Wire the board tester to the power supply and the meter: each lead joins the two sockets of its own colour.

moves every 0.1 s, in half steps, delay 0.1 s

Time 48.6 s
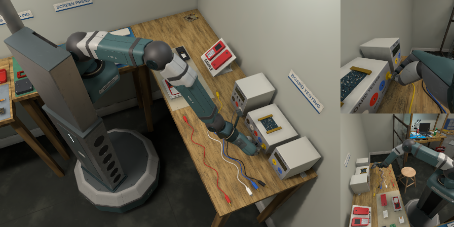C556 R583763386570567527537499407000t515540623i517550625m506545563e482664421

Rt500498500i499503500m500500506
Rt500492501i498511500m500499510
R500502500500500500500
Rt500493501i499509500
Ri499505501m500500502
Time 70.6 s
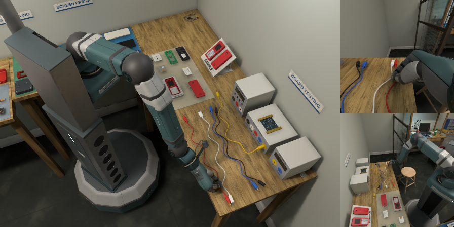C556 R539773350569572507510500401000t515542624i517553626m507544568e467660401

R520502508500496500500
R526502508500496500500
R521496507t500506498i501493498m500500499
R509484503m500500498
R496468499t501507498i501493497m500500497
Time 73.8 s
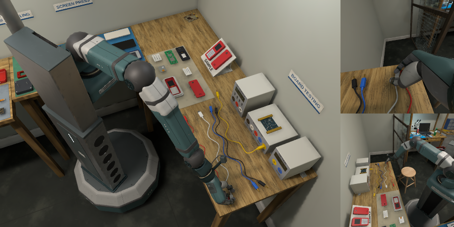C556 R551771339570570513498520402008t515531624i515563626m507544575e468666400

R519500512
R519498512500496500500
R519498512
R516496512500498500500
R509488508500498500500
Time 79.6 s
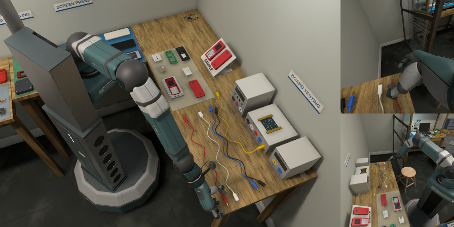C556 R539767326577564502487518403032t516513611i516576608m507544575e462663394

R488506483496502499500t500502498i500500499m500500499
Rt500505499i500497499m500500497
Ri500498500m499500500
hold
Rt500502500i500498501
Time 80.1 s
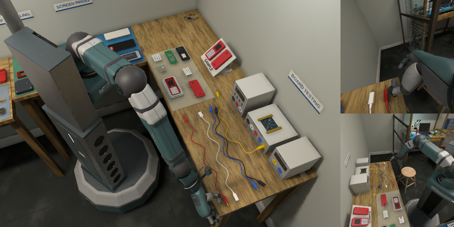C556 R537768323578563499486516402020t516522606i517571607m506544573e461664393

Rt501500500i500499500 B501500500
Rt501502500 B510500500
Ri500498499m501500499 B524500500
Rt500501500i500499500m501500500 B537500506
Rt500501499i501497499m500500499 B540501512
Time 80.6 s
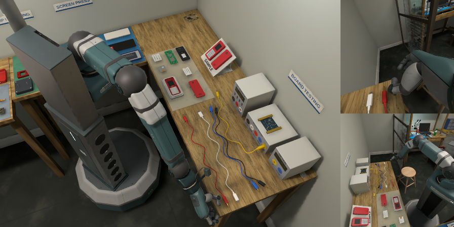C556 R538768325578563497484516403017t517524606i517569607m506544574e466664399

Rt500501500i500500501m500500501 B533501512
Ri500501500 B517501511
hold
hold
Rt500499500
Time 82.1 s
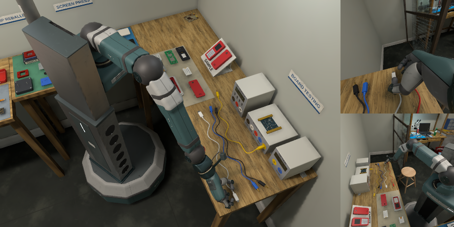C556 R553772339575566502490515402017t517525606i517569607m506544575e475669408

R511520505500498500500
R516518510500498500500
R523518516501496501500
R527516521500494500500
R526514525499494499500
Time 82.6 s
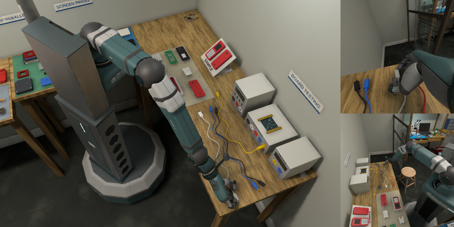C556 R557774340574567504493514401017t517525606i517569607m506543574e476673409

R523510528496492499500
R522510529492490500500i499501502
R519510529490490499500
R515510528489490500500
R511510527489490500500
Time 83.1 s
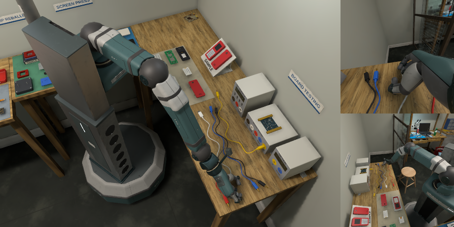C556 R561775346575567505501506400017t517525606i517569608m506544575e479674411

R509510525492492500500m500499499
hold
R504508510500498500500i499499500
hold
hold
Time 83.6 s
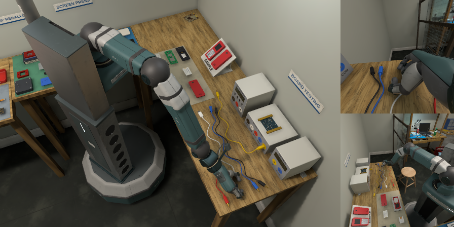C556 R562776349574567504506499400017t517525606i517569608m506543574e479674412

hold
R502498507
R500488506t500498500i499501500
R497478497504502501500
R487474488507504504500
R475478477510506507500i500501499
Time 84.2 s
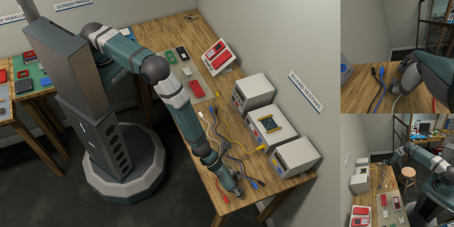C556 R562773349573568505505502400019t517523606i517570608m506543574e479670412

R470484471512508508500
R471488472510508507500m500501501
R477490478509506505500
R487494488506504503500
R494498494
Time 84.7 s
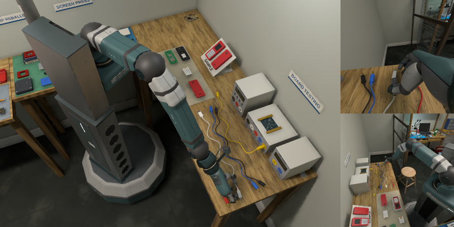C556 R555770343570571506498510400020t517523606i517571607m506544574e476665410

hold
hold
R506512506499496504500
R512524511499492507500
R510528510500494506500
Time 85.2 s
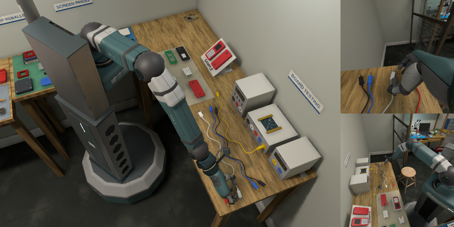C556 R555771343568573507499510401020t517523606i517571607m506544575e476667410

R506526506
R509518503
R514510502500498500500
R518504504499496501500
R520502505497496500500i500500501
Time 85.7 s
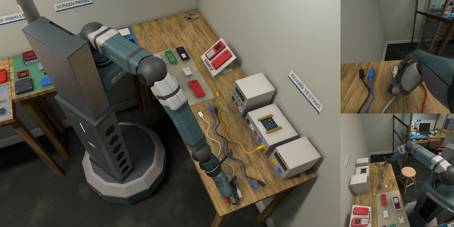C556 R558776344567574509502510401020t517523606i517571607m506544575e477672410

R521504507494494500500
R517506505492492500500i500501501
R510506504487492499500
R506506503487492499500i499502502
R503506503
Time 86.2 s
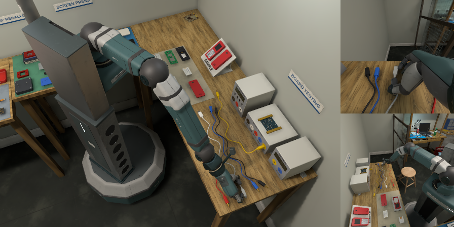C556 R562776345566574507508502400019t517523606i517570607m506544575e479675411

hold
R501500501499500499500
Ri500499499
Rt499500501
R500500500501500501500
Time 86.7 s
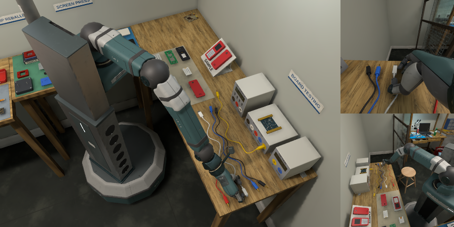C556 R562777346567574506509500400020t517523606i517571608m506544575e479675411

R501500499508504500500
R501498499513508498500t499494501i500505500
R503496500517512497500t499493500
R501494501518512498500
R503494503511510494500t500498500
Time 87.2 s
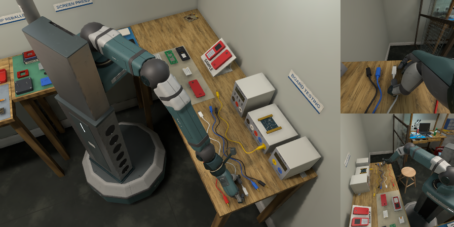C556 R563776346568573510503511401027t516518607i517575608m506544575e479674411

R504496504503508489500t500501500
R503502506498504487500
R502504504493500490500
R500504503489496495500
R499504501484492499500
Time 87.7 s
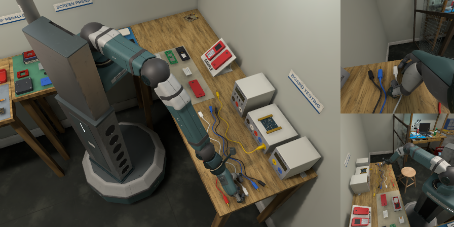C556 R564776347574567507500510401027t516518607i517576608m506544575e479675412

R497506503483492500500
R497506503484494499500
R499504501490496499500
hold
hold
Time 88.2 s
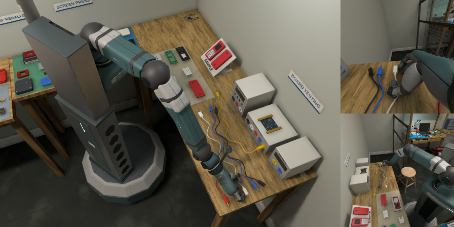C556 R563777347574567503506498400027t516518607i517576608m506544575e479677412

R503500497502496510500t500504500i500496500
R504498496500492520500t500502499i500497499m500500499
R503498494499486527500t500504499i500496499m500500497
R501498496498482531500
R500498497497480533500t500502500i500496500m500500501
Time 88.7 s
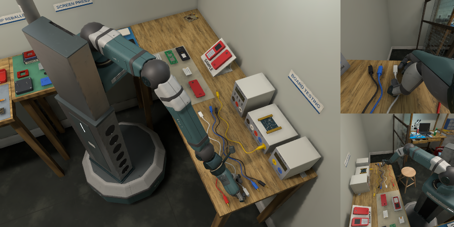C556 R564777346563578508513500401022t517521606i517572607m506544573e479675412

R499498499494476533500i500496501
R499498499491474530500t500501501
R497496500492474528500t500503500i500497500
R497498503491474527500t500504500
R497498503489472526500t500501499i500498499m500500499
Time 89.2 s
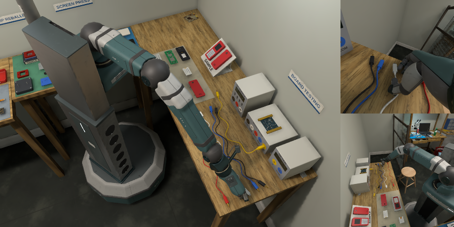C556 R562778346538591513533500406018t516523606i517568608m506544575e479675412

R497500503488470524500t501502500i500499500
R497498503488470522500t501500500i500498500
R497498503488470522500t501501500i500500501
R497498503486470520500m500500501
R497500503485468519500i500501500
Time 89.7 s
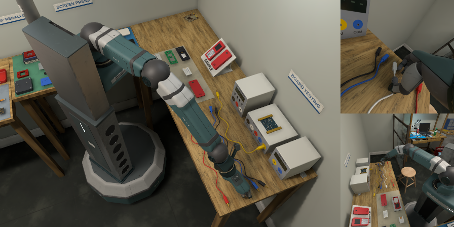C556 R560777347512599509560500420014t518526606i517566608m506544574e480677412

R497498503483468517500
R497500503485468516500
R497500503483470515500
R497500503486474512500
R499498501489480509500
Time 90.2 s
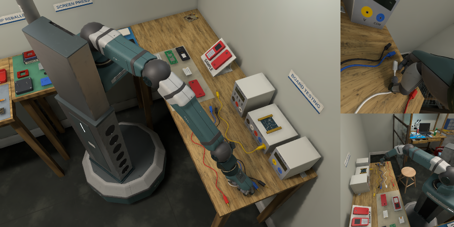C556 R559778347497600496579500439014t518527606i517567608m506544575e480677413

R499498501493488504500
hold
R500500500
hold
Rt500499501i500501500
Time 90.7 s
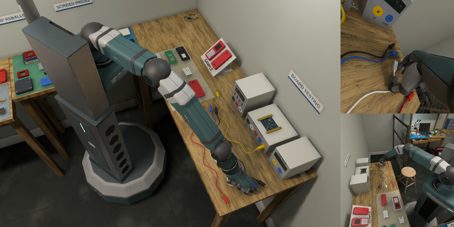C556 R559777347493599490585500447014t518527606i517567608m506544575e481676413

R500500500506508497500
R503500503513518493500
R506500503515526490500
R507500504518530487500
R504500504519534485500
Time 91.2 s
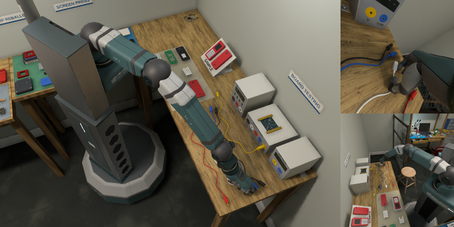C556 R560777348498600500576501435015t518526607i517568608m506544575e481677413

R506500503518534484500t500499500
R507500504517534483500t499499500
R507500504517534483500
R506500503515532478500
R506500503512532476500
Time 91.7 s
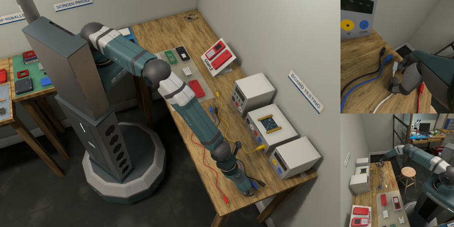C556 R562777349517598514552504415016t517525607i517568608m506544575e480676413

R506502503512532476500
R506502503511530474500
R504502501508528472500
R503502503505526469500
R501502501502520472500t501500500
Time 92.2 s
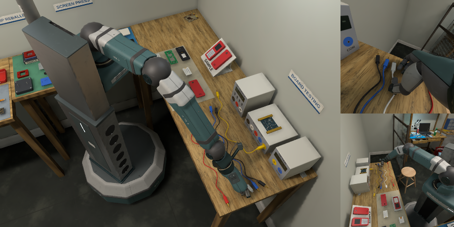C556 R565777350545588515527502404016t517525606i517568608m506544575e480674413

R501502501502514477500
R500502500501508487500
R500502500
hold
hold
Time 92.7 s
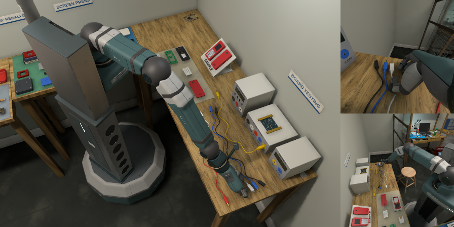C556 R565777350557581511518500402016t518526606i517568608m506544575e480674413

R499486504
R496474516501498501500
R490472546506494508500
R483476575509490514500
R480484591510488515500
